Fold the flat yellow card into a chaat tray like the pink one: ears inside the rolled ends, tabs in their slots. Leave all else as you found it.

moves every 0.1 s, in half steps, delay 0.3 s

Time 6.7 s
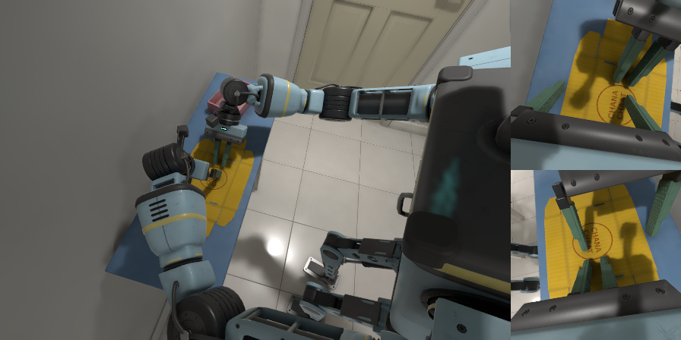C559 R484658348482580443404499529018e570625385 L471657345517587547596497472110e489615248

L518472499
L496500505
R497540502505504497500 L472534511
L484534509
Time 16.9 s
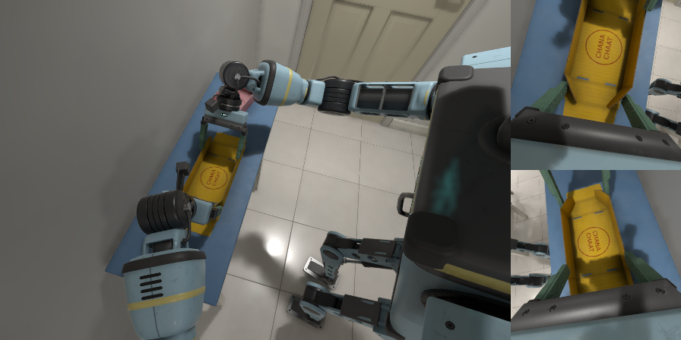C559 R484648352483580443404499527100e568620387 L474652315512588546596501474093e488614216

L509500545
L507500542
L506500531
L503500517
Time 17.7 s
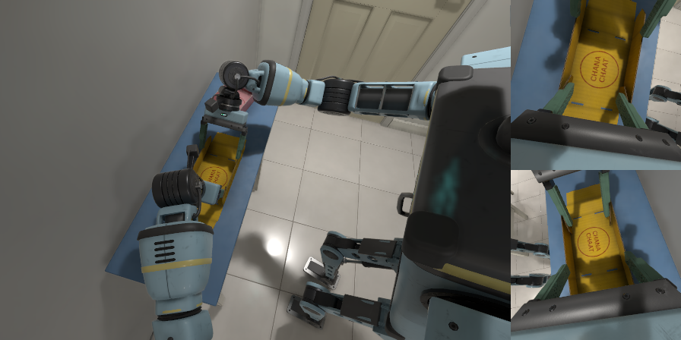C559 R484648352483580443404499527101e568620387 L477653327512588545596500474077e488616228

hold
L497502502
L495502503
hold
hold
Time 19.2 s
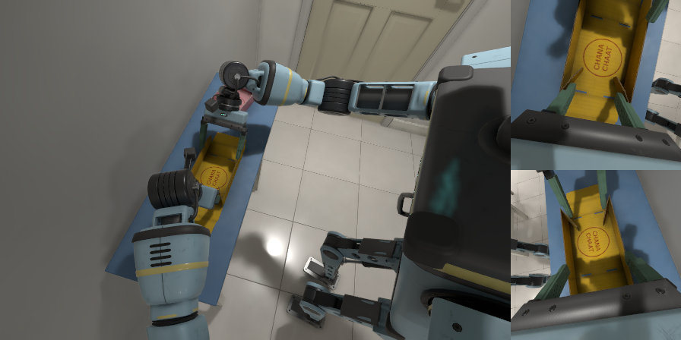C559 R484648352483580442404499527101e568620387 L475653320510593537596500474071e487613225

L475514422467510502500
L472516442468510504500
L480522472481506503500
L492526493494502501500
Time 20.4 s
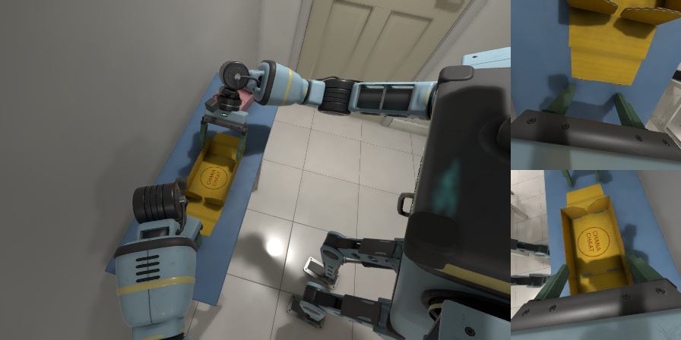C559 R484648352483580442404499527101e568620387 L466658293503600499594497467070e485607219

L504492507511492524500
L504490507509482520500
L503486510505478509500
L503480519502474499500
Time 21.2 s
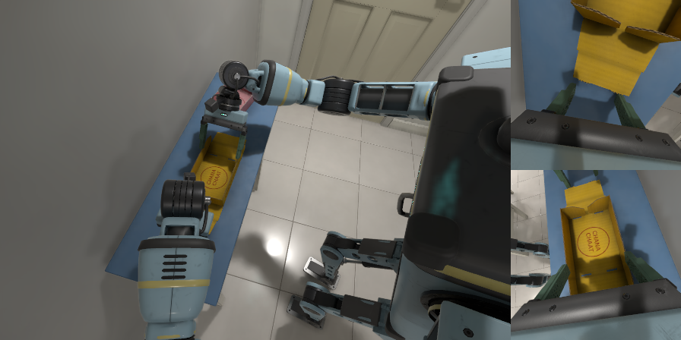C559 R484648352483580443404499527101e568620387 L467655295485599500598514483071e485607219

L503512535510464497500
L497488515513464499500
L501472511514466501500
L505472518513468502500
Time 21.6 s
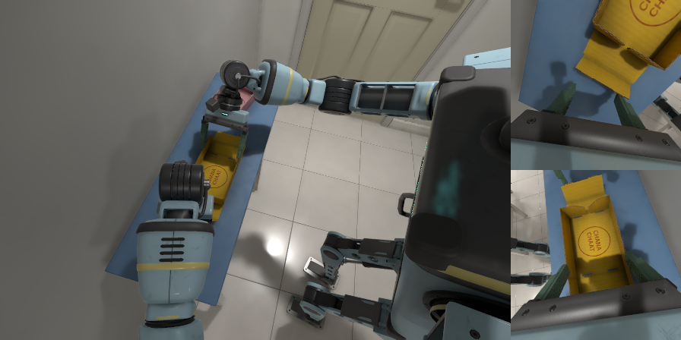C559 R485648352483581443404499527101e569620388 L469651301490599498599510506071e484607226

L502482515508480502500
L498494508503492501500
hold
hold
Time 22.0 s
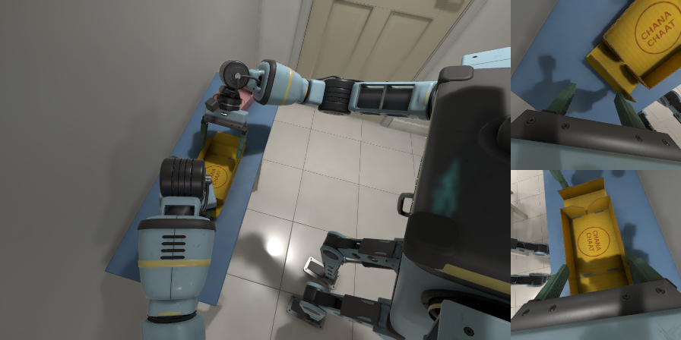C559 R484648352483580443404499527101e569620388 L470647304489599505595509531071e484608226

L499492523501490497500
L505482545501482497500
R499530494 L509484554499482498500e493482557
L511494553496488497500e493474554
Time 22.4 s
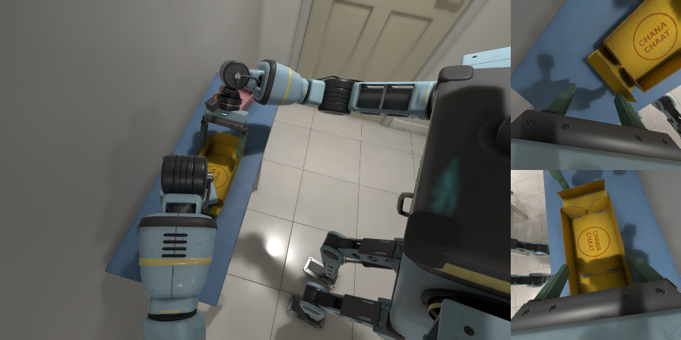C559 R484648352483580443404499527101e569620388 L470646305489599505594509534071e484608227

L510506551495494496500e499482556
L510516547494498497500
L504530532493498495500
L496536518494502494500
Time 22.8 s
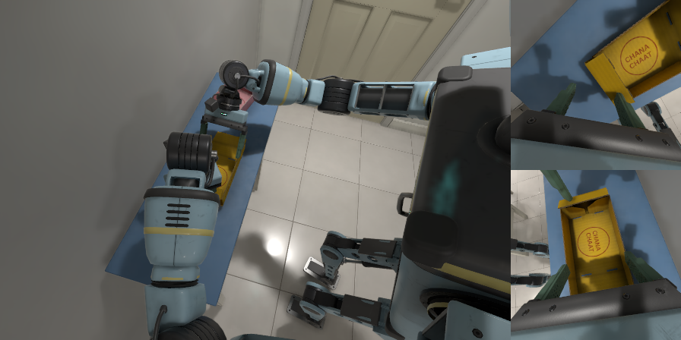C559 R484648352483580443404499528101e568620388 L473643315490599503589507544071e483605238

L493532508496516497500
L494524506497530502500
L494518501498536508500
L493510495498536513500
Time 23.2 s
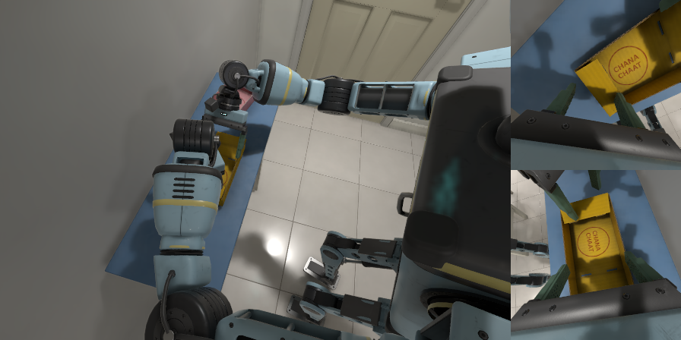C559 R484648352483580443404499528101e568620387 L474648322494600498589506544071e485605247

L494506494497534515500
L494502494497528520500
L496494497497514527500
L499486498496504534500
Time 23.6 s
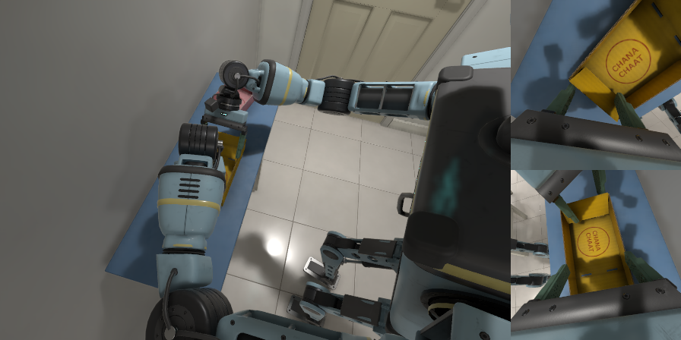C559 R484648352483580443404499528101e568620387 L473651322488599498597512522071e485604247

L500486504499512530500
L502494508499526519500
L498518505499528503500
L497540504500522491500
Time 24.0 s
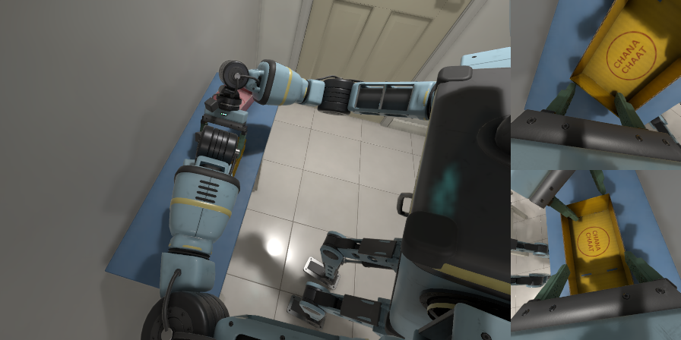C559 R484648352483580443404499527101e568620387 L473650321467594497594534509071e484603246

L498536501500514491500
hold
hold
L497536499
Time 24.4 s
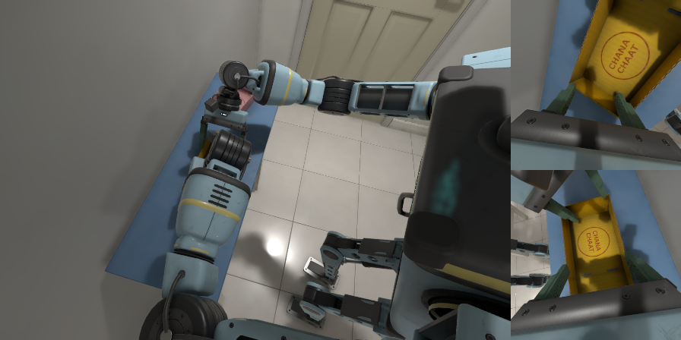C559 R484648352483580443404499528101e568620387 L474651322463593503593537494071e484603244

L497542499
hold
hold
L496546497496504489500
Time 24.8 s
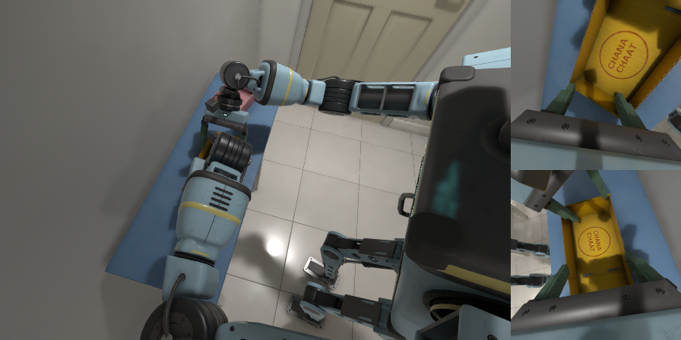C559 R484648352483580443404499528101e568620387 L474651322462592504592538493072e483603244

L496550497496506489500
L496552497
hold
hold
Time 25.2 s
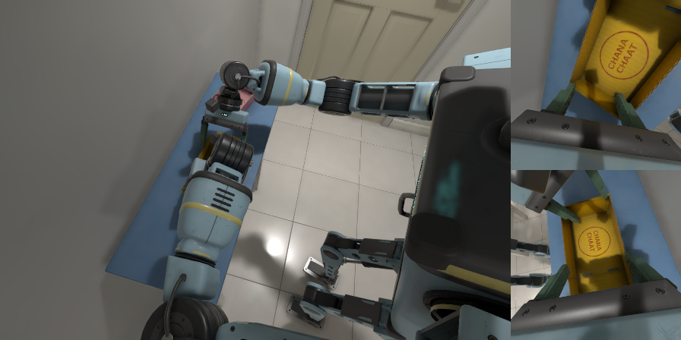C559 R484648352483580443404499528101e568620387 L474651322461592505592539493072e483603244

L498522497494500494500
L499500494495498498500
L501494493497498499500
L501498493
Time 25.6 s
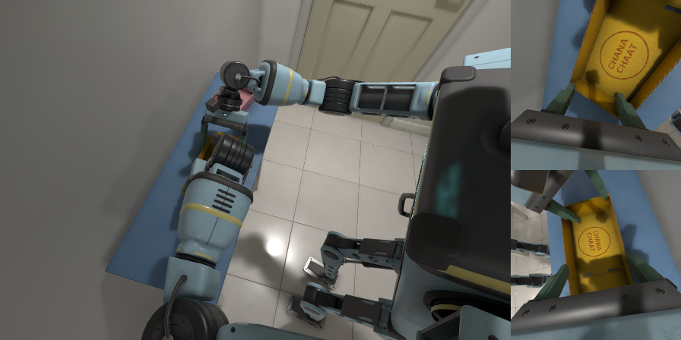C559 R485648352483580443404499528101e568620387 L474651322460592505591540493072e483603243

L499516494499502489500
L498530497497504483500
L497532495497502486500
hold
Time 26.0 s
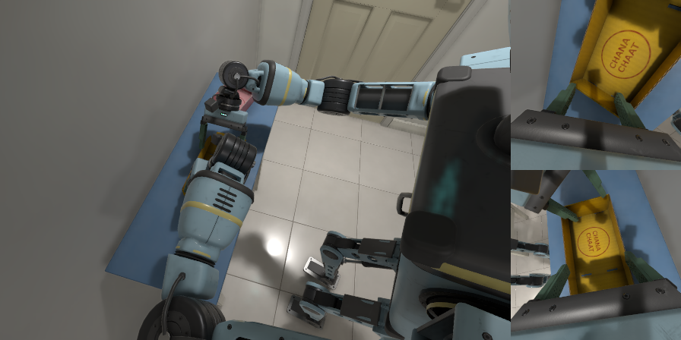C559 R484648352483580442404499527101e568620387 L474650321458591504591542494071e483603244

hold
L501502502507508484480
L506478510519514476500
R500526500 L511474524524518473500
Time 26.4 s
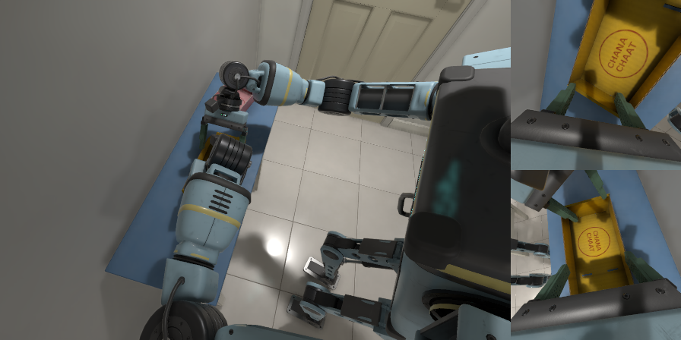C559 R484648352483580443404499527101e568620387 L474651321462593505592538492071e483603243

R500516500 L512484534525518475500
R500498500 L512506539526516477500
R504480503 L507520537527514478500
R519472517509500504500 L507528528527514478500
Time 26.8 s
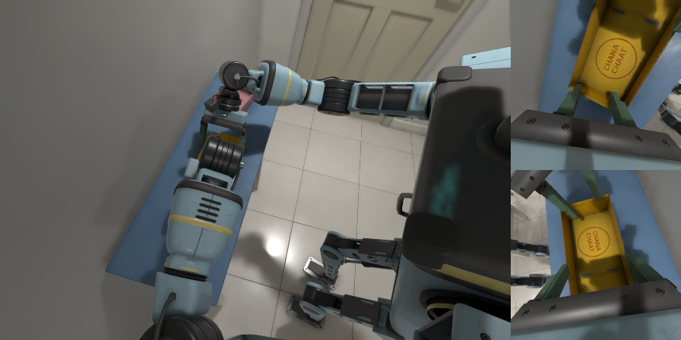C559 R484648352483580443404499528101e568621387 L475647324474595518595528488051e483603238

R537480534518502508500 L505528518527512478500
R543498545523504512500 L502530508525510479500
R536514544520502516500e553522530 L500532504525510479500
R519532531514500517500 L500534500527510478500
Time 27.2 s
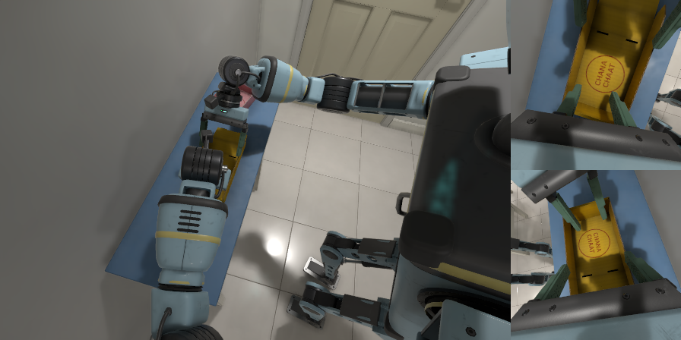C559 R485644353483582445404498528101e569619390 L477650332493592539597515482051e484608234

R504544516510500515500 L501536497525508479500
R490532510 L498528497516504487500
R475514509501500502500 L498536497
R456504511
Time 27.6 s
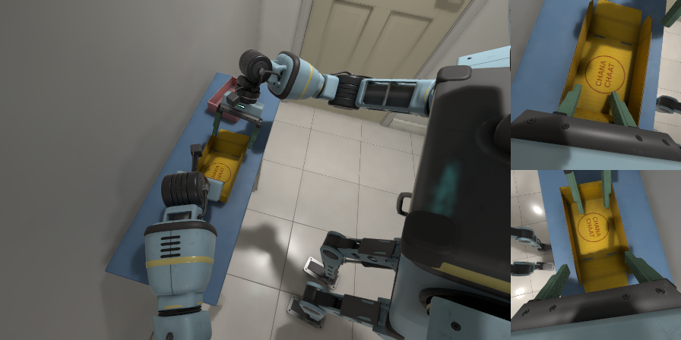C559 R493646362472586458405483528101e580623396 L477656333511582556597504476051e487615227

R445506512498500497500
R460514506496500484497
R486522499492500473500 L500536496
R501518493493500474500
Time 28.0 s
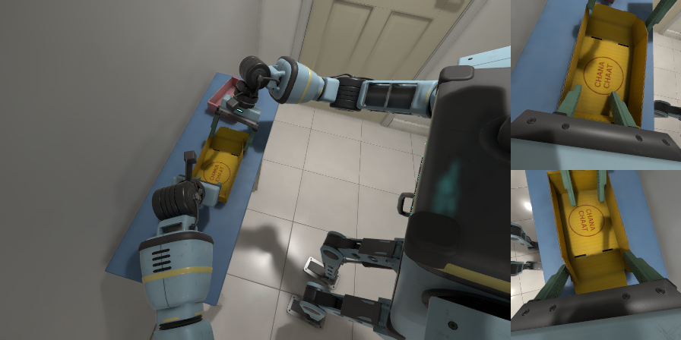C559 R489650363469586460406479527101e579623395 L477656333516577562597501474051e489617225

R507516492496500480500
R509518491497500486500
hold
hold
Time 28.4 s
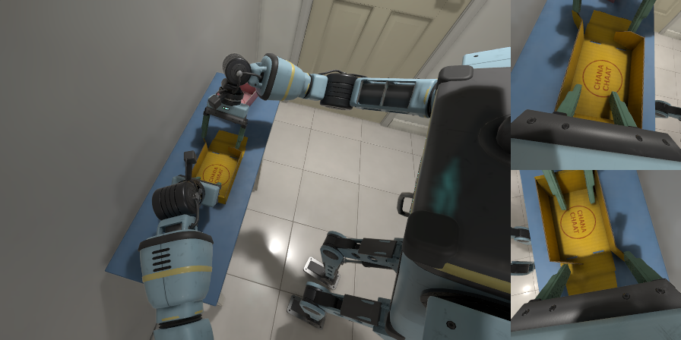C559 R484651364480588456404492528099e570618391 L477656333516577562597501474051e489617225

hold
R503512501503496505500 L501532497
R501504506509496520500
R495496507511496528503
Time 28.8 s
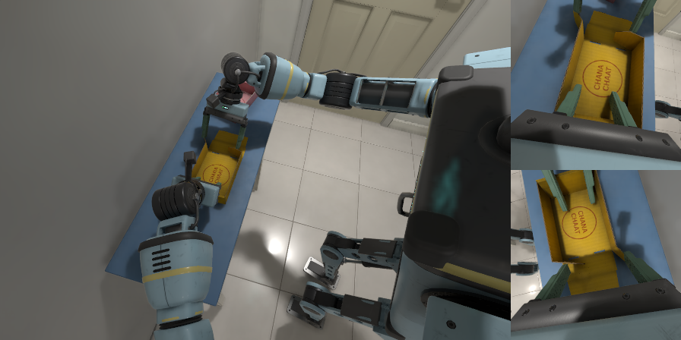C559 R484651364482588456405495530099e569618391 L477656333516577562597501474051e489617225

R489490504509498529500 L501532497
R480496504503498514500
R472506507498500497500
R478514505493500479500
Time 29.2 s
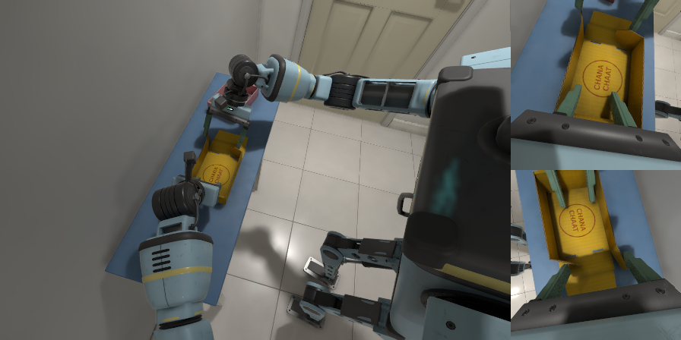C559 R484651365470587460406480527099e575621394 L477656333516577562597501474051e489617225

R491522500490500469500
R504518500491500468500
R517512497493500474500
R530504497496500484500
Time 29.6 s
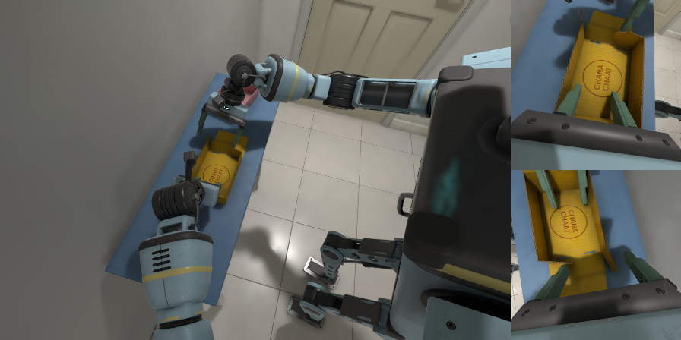C559 R480651366470586460406480527101e572619392 L477656333516577562597501474051e489617225

R538502495e525522511
R526502497
R507502501
R498502501499500498500
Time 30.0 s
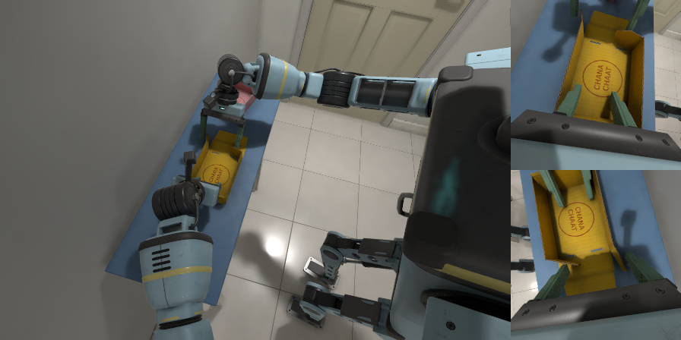C559 R484653365486588455404499527101e568616390 L477656333516577562597501474051e489617225

hold
hold
R503502496500498500476 L502534499
R507504492 L503534498
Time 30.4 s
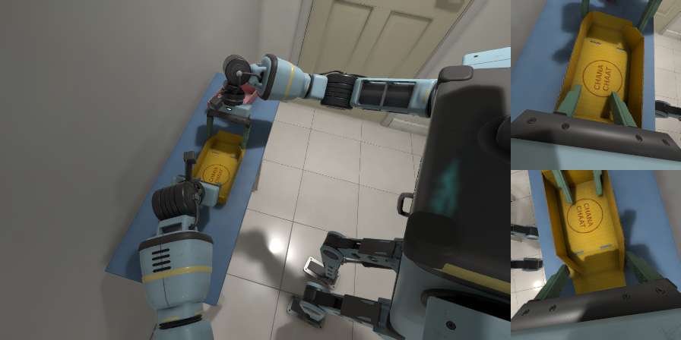C559 R488653365487588455404499527102e570619391 L477656333516577562597501474051e489617225

R503506489
R499508489
R493510479
R489510467
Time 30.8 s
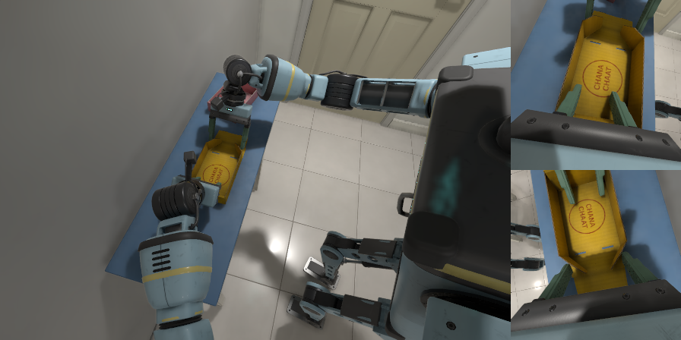C559 R489653364487588455404499527084e571619392 L477656333516577562597501474051e489617225

R485506460
R484502459
R486502462
R489502472
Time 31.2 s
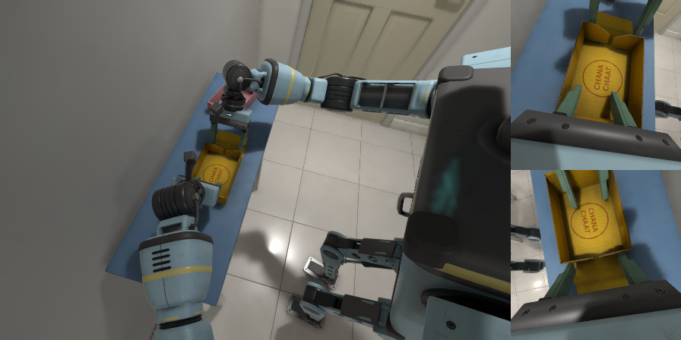C559 R488654360487588455404500527078e570620390 L477656333516577562597501474051e489617225

R494502485
R494504490
hold
hold
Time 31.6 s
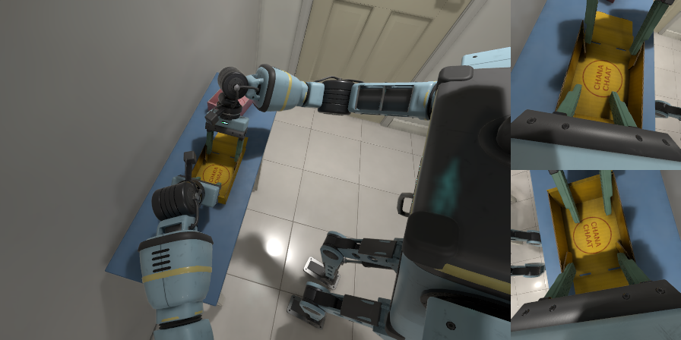C559 R486654353487588455404500526077e568620387 L477656333516577562597501474051e489617225

R498504501
hold
R498504505502500499494
R501502513503500498500
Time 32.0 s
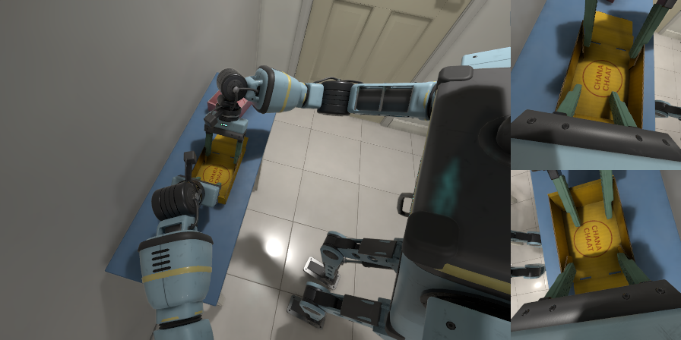C559 R486654351487588455404499526077e567620386 L477656333516577562596501474051e489617225

R505500529510500497500 L504534500
R509496545518500495500
R513498564526500493500
R515502581529500491500
R518506591531498490500e505478522
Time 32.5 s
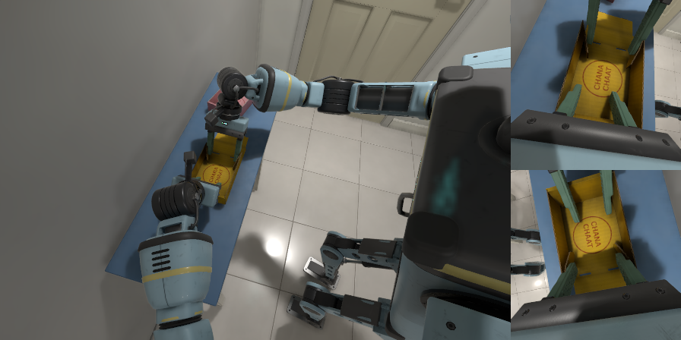C559 R487654355489591459404500526071e568618388 L477656333516577562596501474051e489617225

R525510594530494488500
R522514586529492486500
R512516576530490488500
R501520552524492489500
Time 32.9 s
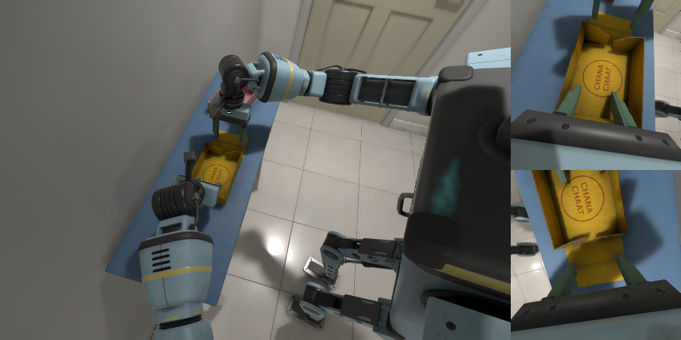C559 R490654370494597477403500526071e569614392 L477656333516577562596501474051e489617225

R497524524
R496522505503498498500
R497514499
R497506499500500500500
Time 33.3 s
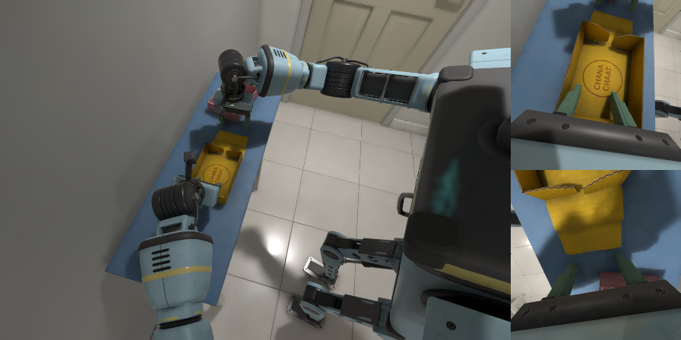C559 R494657386504600498402504520071e568610395 L477656333516577562596501474051e489617225

hold
hold
R493506483
R490504469501500502500
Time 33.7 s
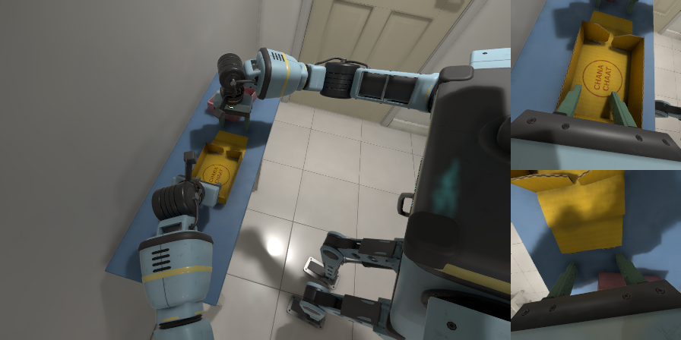C559 R494659386504600500402504520071e568610394 L477656333516577562597501474051e489617225

R492502473502498512500
R496498493504500523500
R499494494503508526500
R501492493503518521500
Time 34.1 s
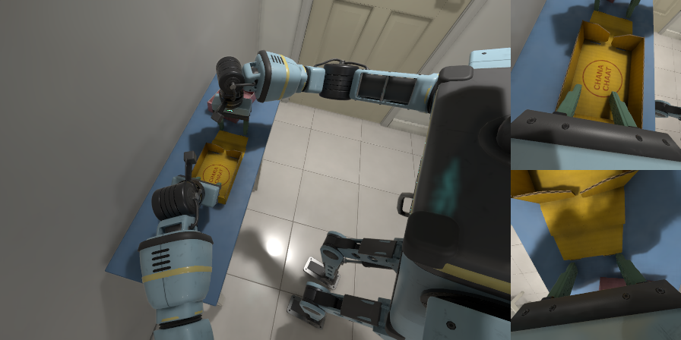C559 R493659383502600501402502520071e567611393 L477656333516577562597501474051e489617225

R500488491501524511500
R495480487498526501500
R491478480495528496500e479500482
R490482474494532497500
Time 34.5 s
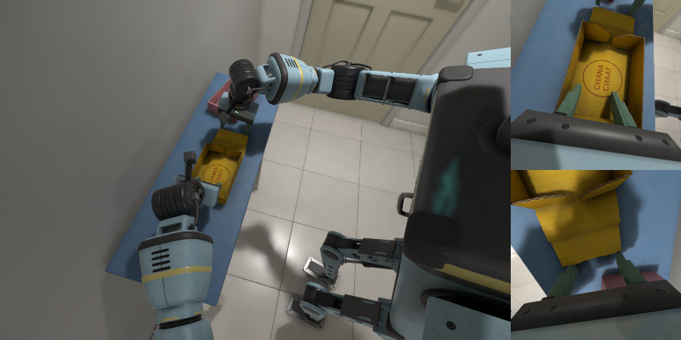C559 R493658383486599506405485529071e575615398 L477656333517577561596501473051e489617225

R486498467494534497500
R484512463495534498500
R487510473491534500500
R493486492489534504500e502498503
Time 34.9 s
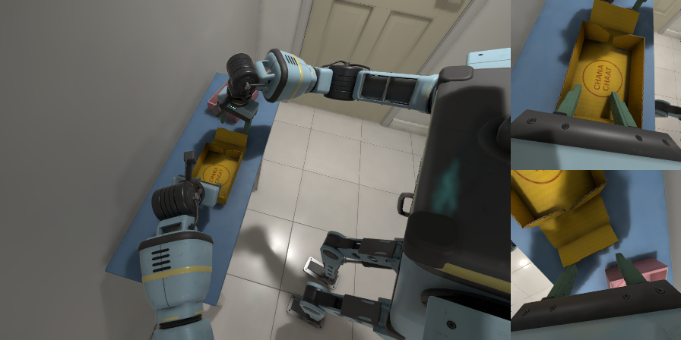C559 R493652381490599507413488548071e572614396 L477656333516577561596501474051e489617225

R495470491489534509500e504488511
R494472485491530509500e502492508
R495482487496518505500
R497496495498508501500
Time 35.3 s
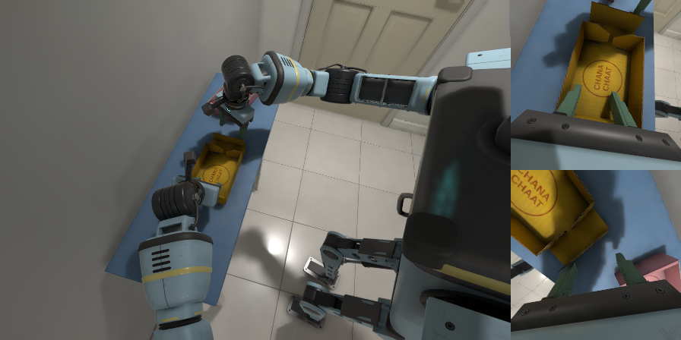C559 R492651376490600503428491568071e569614393 L477656333516577562597501474051e489617225

hold
hold
hold
hold
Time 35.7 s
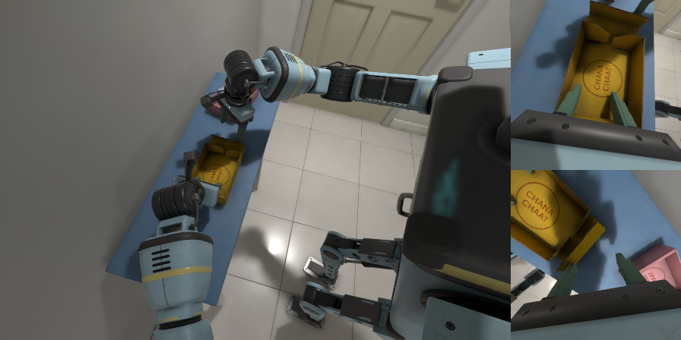C559 R492647373487599501436491577071e569613394 L477656333516577562597501474051e489617225

R495504503
R492504502
R494504501
hold
hold
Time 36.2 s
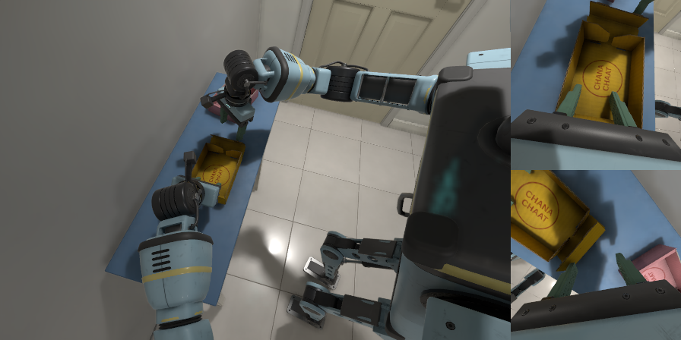C559 R491648374488599501436491577071e569613394 L477656333516577562597501474051e489617225

hold
R491492484497510499500e488488495 L504534500
R488482466496518497500e476478490 L503534498
R484484454500518496500e471480482
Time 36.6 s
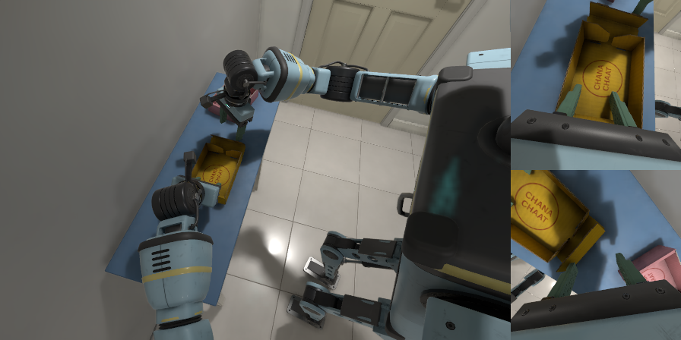C559 R491648374487599501436491577071e569613394 L477656333516577562597501474051e489617225

R485496451503512496500e471484477
R484504450503506496500e471482477
R484516454503504494500e471486473
R486530471503502489500
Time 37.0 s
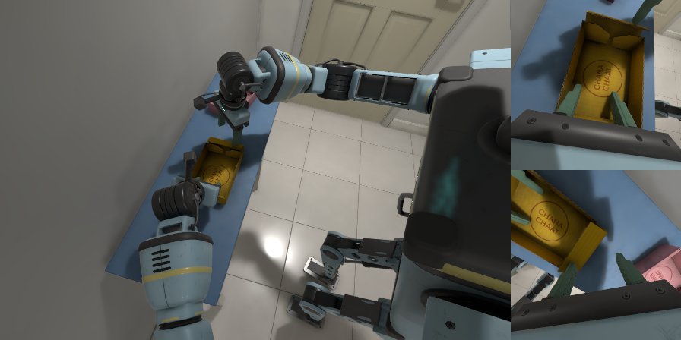C559 R489645366490599502445493583071e565610392 L477656333516577562597501474051e489617225

R488538486501498490500
R490534494503484496500
R490526499503470501500
R493516504506464506500
